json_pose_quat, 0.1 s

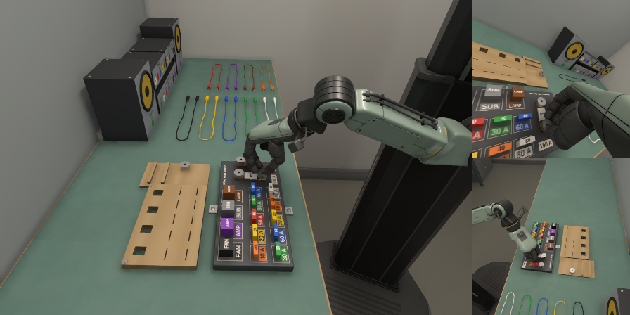R 179 -421 58, 0 0 -100, -30 -95 0, 10, tips 16 46 145, 31 75 149, 8 77 149, -13 49 76. Base. Camera 693 -286 525, -72 -29 -63, -39 92 2
{"arm": {"position": [0.179, -0.421, 0.058], "rotation": [0.001, 0.988, -0.153, 0.001], "gripper": 0.010, "thumb": [0.016, 0.046, 0.145], "index": [0.031, 0.075, 0.149], "middle": [0.008, 0.077, 0.149], "ring": [-0.013, 0.049, 0.076]}, "base": [0.000, 0.000, 0.000]}

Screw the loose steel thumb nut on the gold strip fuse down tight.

{"arm": {"position": [0.180, -0.420, 0.054], "rotation": [-0.002, 0.988, -0.156, 0.001], "gripper": 0.035, "thumb": [0.023, 0.026, 0.149], "index": [0.031, 0.082, 0.150], "middle": [0.008, 0.080, 0.150], "ring": [-0.013, 0.048, 0.079]}}
